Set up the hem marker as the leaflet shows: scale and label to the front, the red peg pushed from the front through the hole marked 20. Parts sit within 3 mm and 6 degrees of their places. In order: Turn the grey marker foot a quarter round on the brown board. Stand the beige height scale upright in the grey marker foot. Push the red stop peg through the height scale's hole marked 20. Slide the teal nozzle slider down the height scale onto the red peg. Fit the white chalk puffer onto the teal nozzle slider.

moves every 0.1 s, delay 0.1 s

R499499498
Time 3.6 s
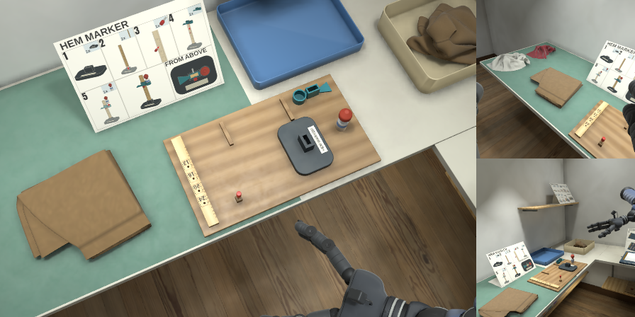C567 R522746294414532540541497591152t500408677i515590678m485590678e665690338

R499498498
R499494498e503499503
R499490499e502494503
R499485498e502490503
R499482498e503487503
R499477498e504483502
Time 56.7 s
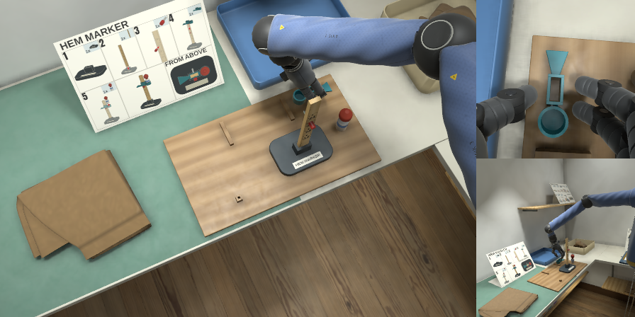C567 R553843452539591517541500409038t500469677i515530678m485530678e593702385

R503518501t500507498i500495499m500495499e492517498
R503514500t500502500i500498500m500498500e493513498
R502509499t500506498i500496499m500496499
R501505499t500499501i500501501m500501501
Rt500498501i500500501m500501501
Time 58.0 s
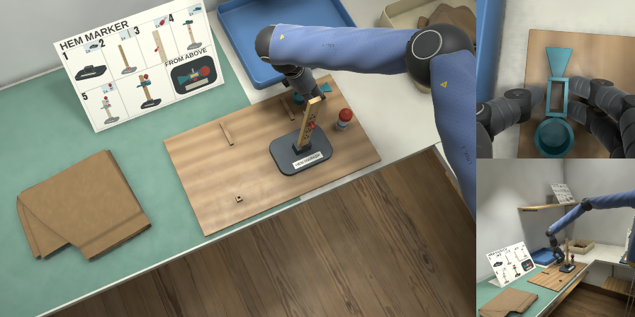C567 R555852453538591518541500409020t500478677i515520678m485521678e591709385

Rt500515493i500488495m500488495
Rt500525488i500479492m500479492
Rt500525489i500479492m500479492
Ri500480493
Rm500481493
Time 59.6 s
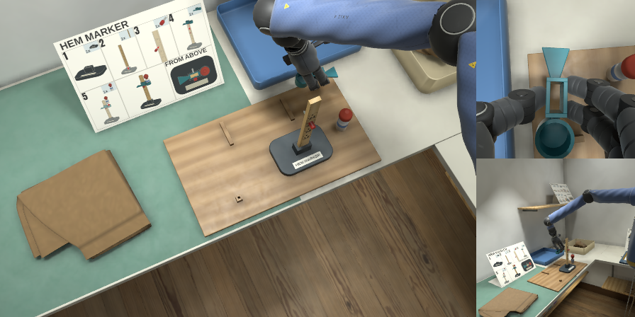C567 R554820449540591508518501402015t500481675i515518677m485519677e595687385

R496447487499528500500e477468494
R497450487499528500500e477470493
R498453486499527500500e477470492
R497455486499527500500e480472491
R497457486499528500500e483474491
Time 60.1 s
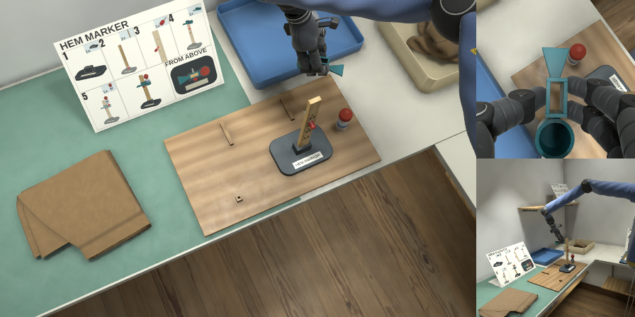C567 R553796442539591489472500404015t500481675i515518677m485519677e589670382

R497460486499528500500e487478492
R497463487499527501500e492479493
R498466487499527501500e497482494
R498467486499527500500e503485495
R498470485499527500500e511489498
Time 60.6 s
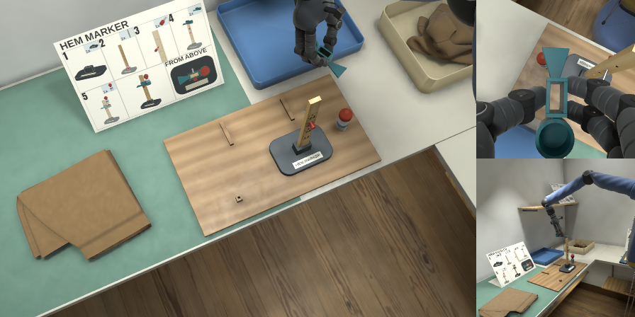C567 R551775434526592470425499433015t500481675i515518677m485519677e590651377

R498473485499528501500e517489499
R499477485499528501500e523490499
R499478485499527501500e529491499
R498481484499527501500e537499502
R498484485499527501500e545508504
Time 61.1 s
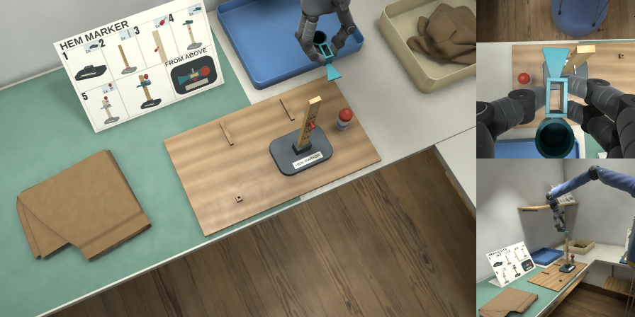C567 R550764428509592461404498474015t500481675i515518677m485519677e604644376

R499487485499526501500t500523490m500480492e548513504
R498489485499525501500e549515502
R498491485499525502500e550517501
R498492486499525502500
R497494486499525501500
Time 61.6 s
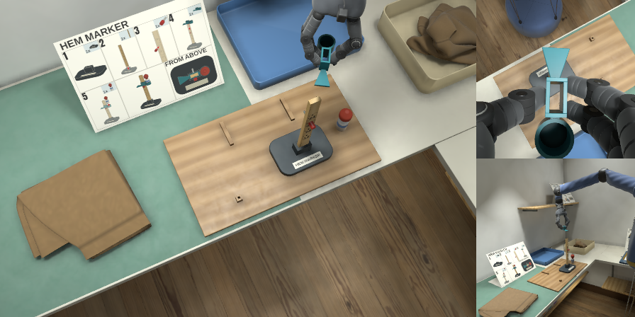C567 R549759420488591461402497521015t500481675i515518677m485518677e632648376

R497497485500524501500
R497500485500524501500
R498501485499525502500
R498503485499525502500e542524492
R498506484500525501500e540525491
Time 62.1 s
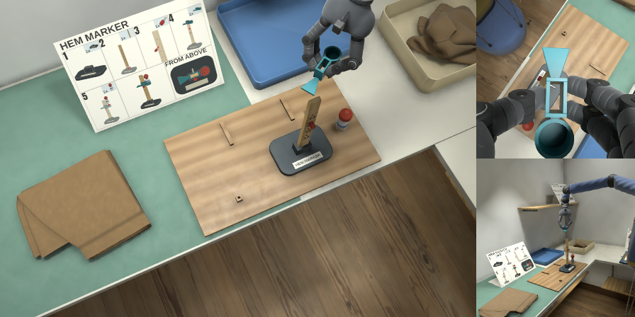C567 R548759413471591470422496563015t500481675i515518677m485518677e658660373

R497508483500526501500e538531491
R497512484500526502500e536531490
R498520487500521502500
R498526490500514501500
R498523494500507501500
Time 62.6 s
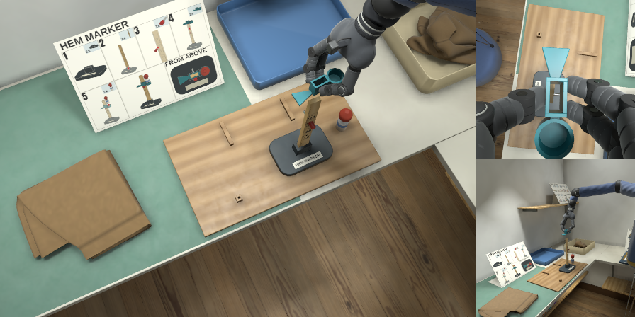C567 R547767407460591485456496590015t500481675i515518677m485518677e676673369

R498514498
R499506499500500500500
R500502498
R500500497
hold
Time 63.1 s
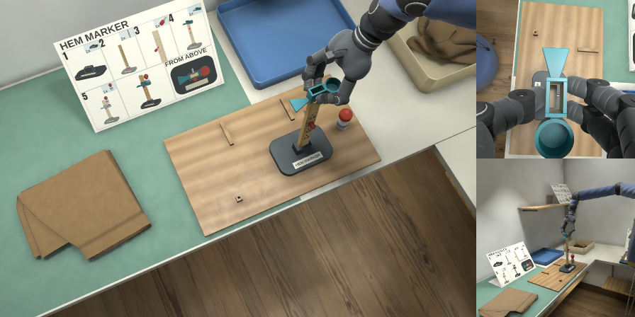C567 R546773406459590486460496592015t500481675i515518677m485518677e678678369

Rt500523490i500479491
hold
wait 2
R499500498
R499501498
R499502498
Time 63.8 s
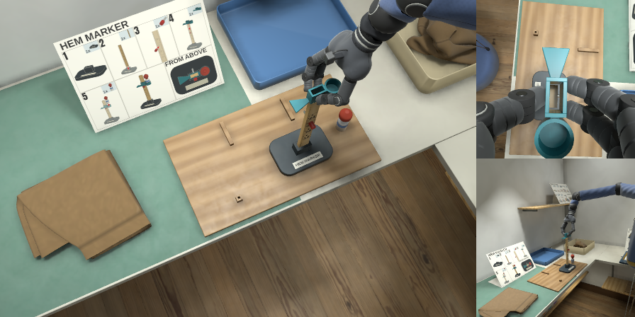C567 R546774406459590486460496591015t500481675i515518677m485518677e678678369

R499502498
R499502498
R499501498
R500502498
R500502498
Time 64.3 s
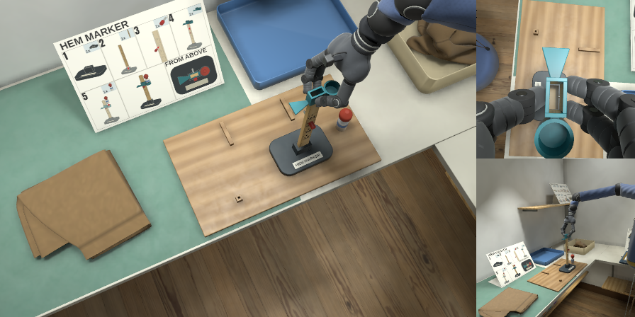C567 R546776406459590486460496591015t500481675i515518677m485518677e677679369

R499502499
R499501499
hold
hold
hold
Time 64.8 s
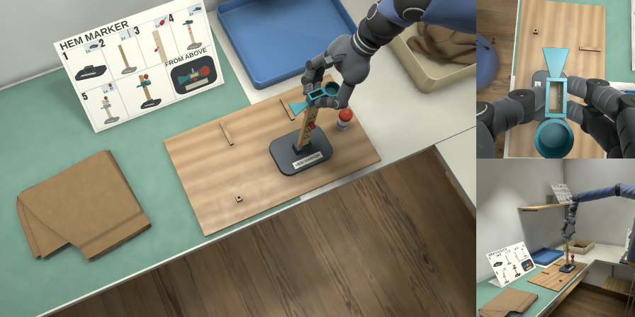C567 R546777406459590486460496591015t500481675i515518677m485518677e677680369

R499507498e499502501
R499516498e498507502
R500522498e499511502
R500524498e500512502
R499524498e497513503
R500525498e497514503
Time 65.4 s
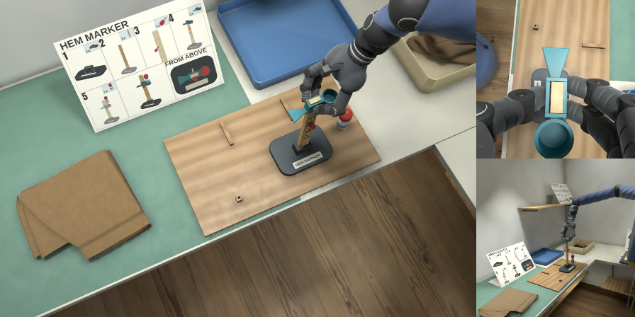C567 R546786406460590486460496591015t500480675i515518677m485518677e676683370

R500524498500501500500e499514502
R499521498e497512502
R500516498500500500500
R499510498
R499505498
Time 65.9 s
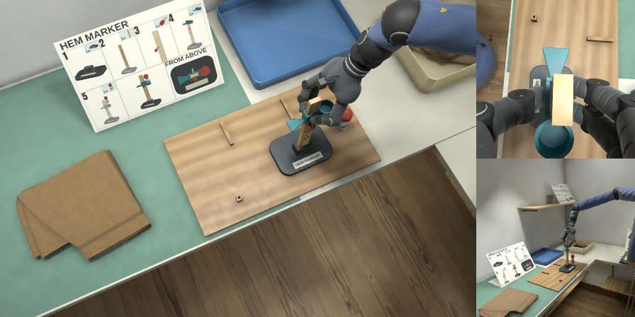C567 R546799406460590486460497592015t500480675i515518677m485518677e675689371

hold
hold
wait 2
Rt500512496i500489496m500490497
R500499499t500501500i500499500m500499500
Rt500499500i500501500m500501500
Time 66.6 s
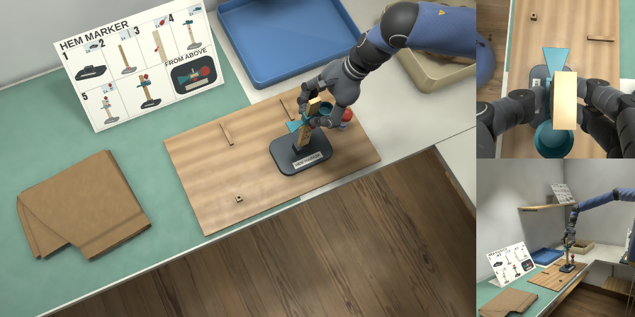C567 R546801406459590486460496592015t500480675i515518677m485518677e675690372

R499499498t500498500i500503500m500503500
Rt500497499i500504499m500504499
R500496499t500492500i500509500m500509500
R506484501t500482500i500517500m500517500
R514471504t500483501i500517501m500517501
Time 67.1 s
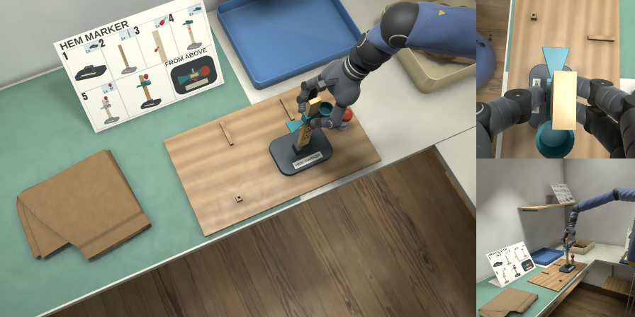C567 R546801406459590486460496592025t500476676i515523677m485523677e675690372

R526465508500502501500e524488486
R538468512500504503500e534492479
R547488517499507506500t500498500i500503500e543505473
R552510519498509508500e546518470
R554522520498511509500m500501500e545524468
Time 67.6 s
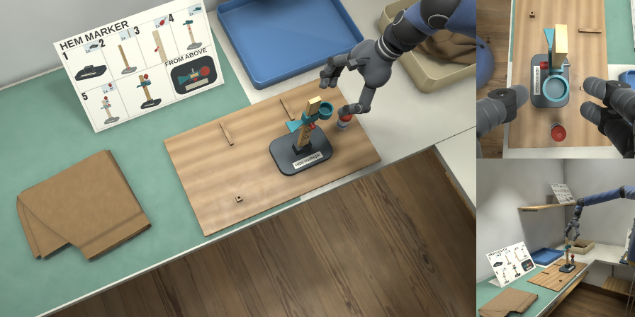C567 R563787412454588489466494594058t500459676i515540678m485540678e691686362

R551525519499513511500e544524465
R548531516499516513500
R545535512499518514500
R535537507499519515500
R521538501499520516500
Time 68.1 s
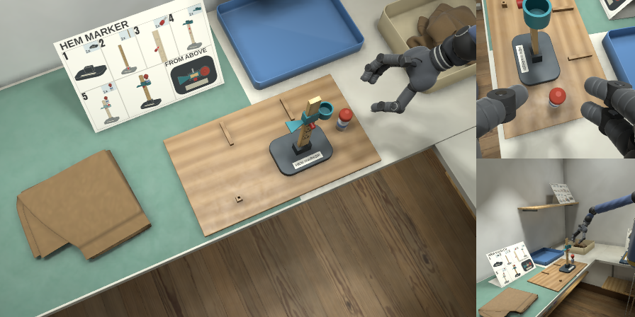C567 R590803423435576500493494600060t500458676i515541678m485540678e714700343

R505539494499520516500
R491537489499518515500e508521488
R482532491500513511500e496518503
R479526496500507507500e489517511
R483517499
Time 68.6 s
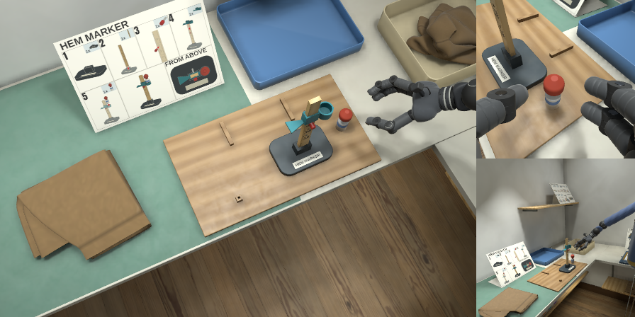C567 R592823422421558521525499597060t500458676i515541678m485540678e721711334

R488511499
R494504499
hold
hold
hold
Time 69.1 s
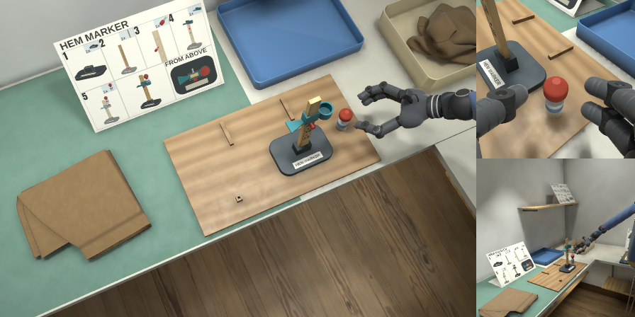C567 R587829422420556523527500596060t500458676i515541678m485540678e718714337

hold
R498498499
hold
hold
hold
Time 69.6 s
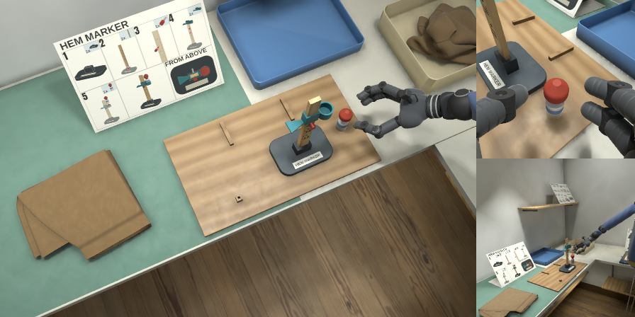C567 R587829422420556523527500596060t500458676i515541678m485540678e718714337

R496503499t500505500i500495500m500495500
R492508500
R487513502501501500500t500505500m500495500
R486515504t500501500i500500501m500499500
R487515503t500507499i500495499m500495499
R489512501t500502500i500497500m500498500
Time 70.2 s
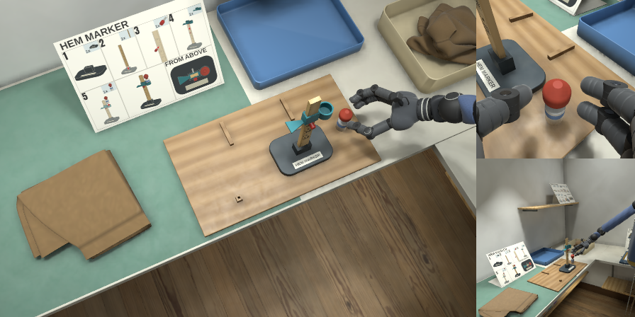C567 R582835423420556523528499596050t500463677i515536678m485536678e713718341

R492508500t500507499i500494499m500495499
R494505500t500499500i500499500m500500501
hold
Rt500497501
hold
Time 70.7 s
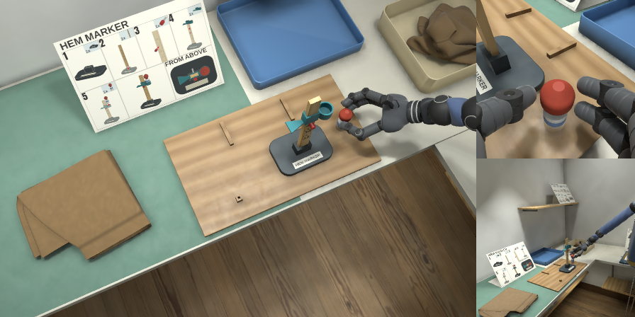C567 R578840424420556524528499596044t500466676i515533678m485533678e710721344

hold
hold
hold
R500498498
R501498498
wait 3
Rt500509500i500492501m500491500
Rt500512500i500489501m500487500
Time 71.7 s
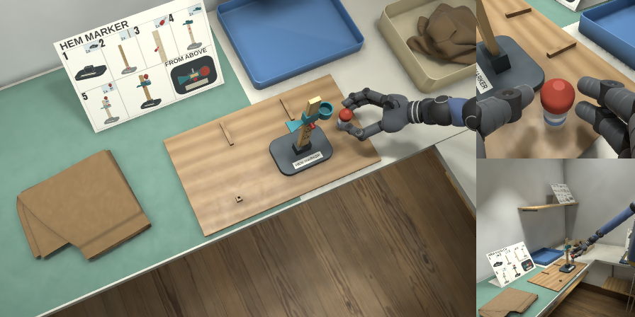C567 R578839424420556524528499596046t500465677i515533678m485534679e710721344

Rt500512499i500489500
Rt500504499i500497499m500496499
Rt500508497i500495497m500495497
Rt500513495i500491496m500491496
hold
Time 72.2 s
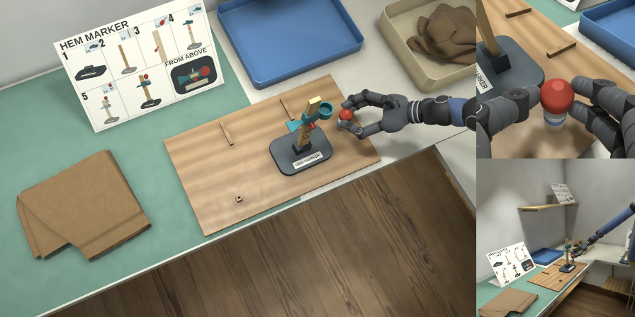C567 R578839424420556524528499596029t500473677i515526678m485525678e710721344

R499498499t500513496i500491498
Rm500491498
hold
hold
R500483499e503491499
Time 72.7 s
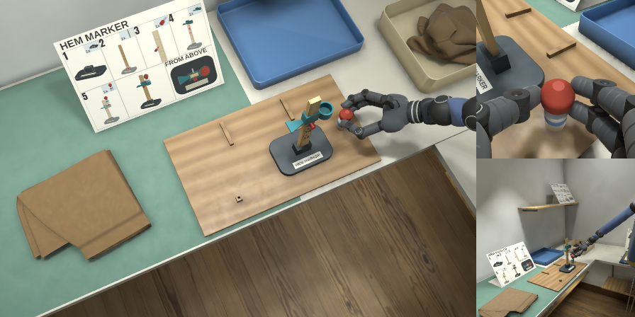C567 R578839424420556524528499596028t500475676i515525678m485525678e710721344

R499466499
R496451500499499499500
R490443499499498500500
R483440501499496500500e503480500
R477442502498494500500e496481507
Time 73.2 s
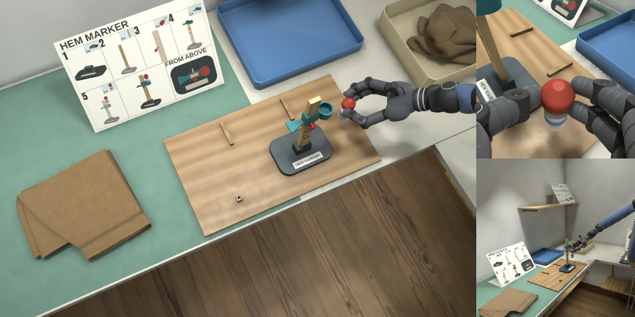C567 R577821425420556523528500596027t500475676i515525678m485525678e715714341

R474443503498493501500e494484508
R473443502498493501500e492485510
R473443502498493501500e490485511
R474445498497493500500e489487512
R479456487498494500500e494488507
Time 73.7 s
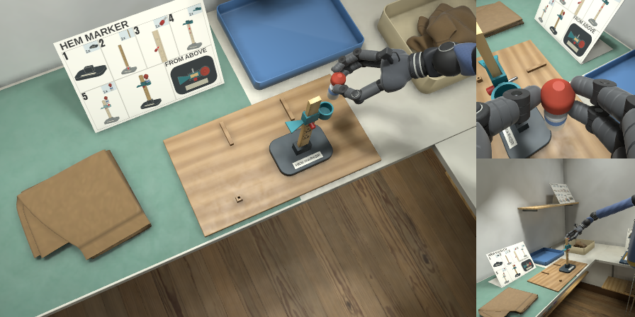C567 R562787426417555511515504599027t500475676i515525678m485525678e711702346

R485471474499496501500
R492487470499497501500
R499500472
R501504480
R500504487
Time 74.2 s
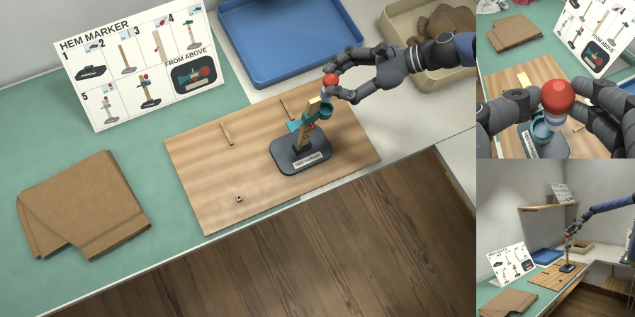C567 R557778414417555505510506599027t500475676i515525678m485525678e713701344

R499502493
hold
hold
R500498498
hold
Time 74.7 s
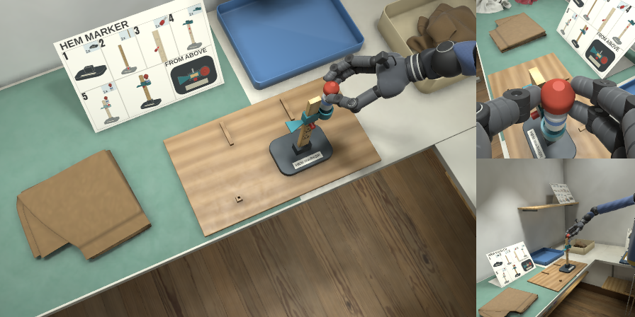C567 R557780411417555505510506599027t500475676i515525678m485525678e714702343

hold
hold
R499500498
R499501497
R500501497
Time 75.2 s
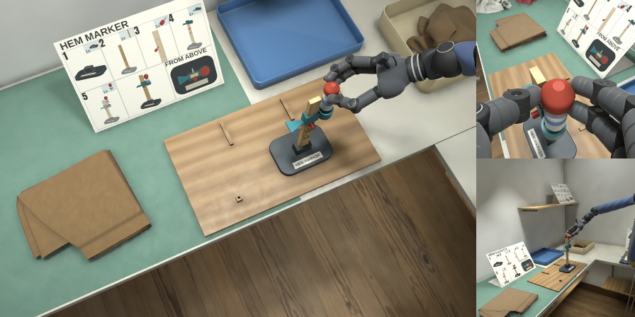C567 R557780411417555505509506599027t500475676i515525678m485525678e714702342

R500502497
R500502498
R499502498
R499502498
R499503498
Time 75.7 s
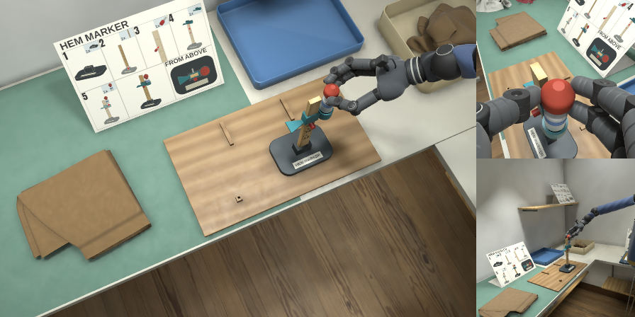C567 R558782410417555505509506599027t500475676i515525678m485525678e714702342

R499504498
R499504498
R499503498
R499503499
R500504499
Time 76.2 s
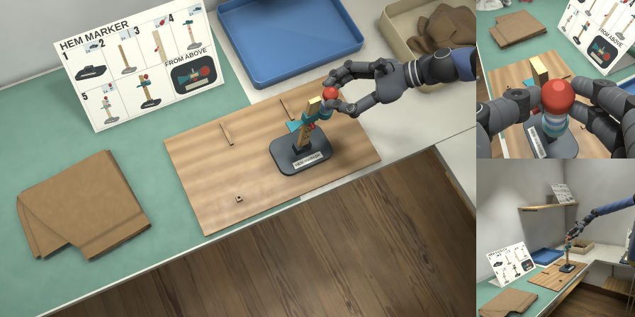C567 R557785410417555505509506599027t500475676i515525678m485525678e714703343

R500504498
R499503498
R499503498e498499503
hold
hold
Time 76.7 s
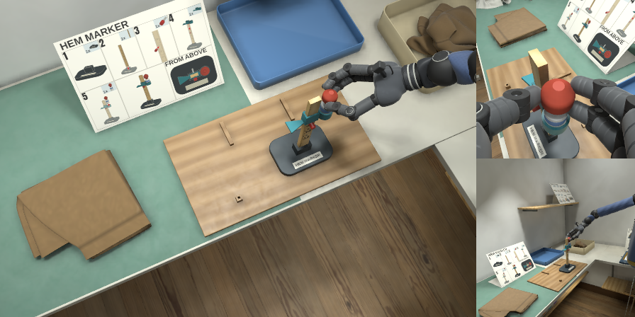C567 R558787410417555504509506599027t500475676i515525678m485525678e713704343

hold
R499499499t500509497i500493498m500492498
R498499499t500503499i500498499m500497499
Rt500499500i500501500m500501500
Rt500498500i500502500m500502500
R500498499t500497500i500503500m500504500
R502497498t500496500i500504500m500504500
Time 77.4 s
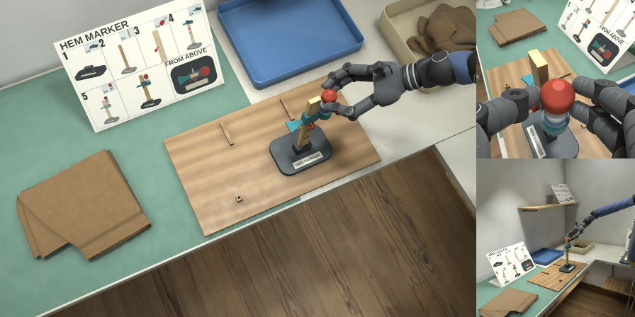C567 R557787410417555505509506599032t500472677i515527678m485527678e713703343

R511491498t500488500i500512500m500512500
R522483497t500481500i500519500m500519500
R531477496t500482500i500517500m500518500
R535475496
R535476496
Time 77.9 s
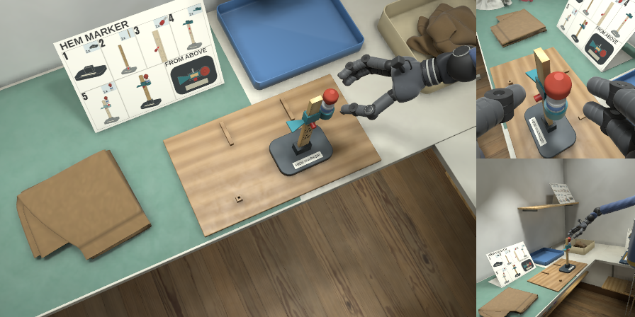C567 R568780410417555505510506599069t500453677i515545678m485545678e720702336

R531477497
R524481498
R517487498
R508493499
hold
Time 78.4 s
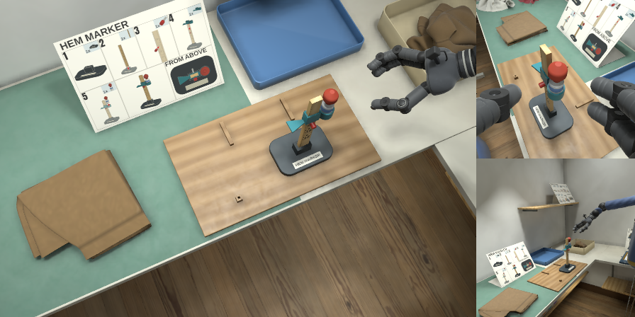C567 R582771409417555505510506599074t500451677i515548678m485548678e728700325

hold
hold
hold
hold
hold
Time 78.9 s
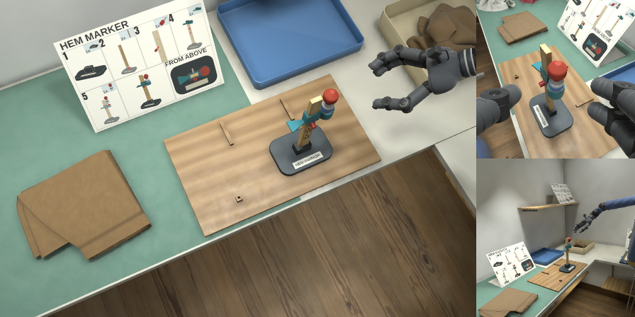C567 R583771409417555505509506599074t500451677i515548678m485548678e729700324

hold
hold
hold
hold
hold
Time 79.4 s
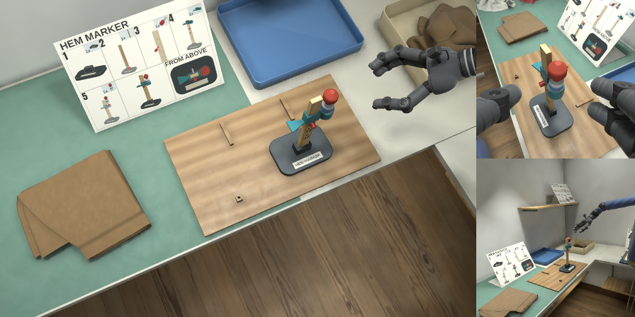C567 R583771409417555505509506599074t500451677i515548678m485548678e729700324

done
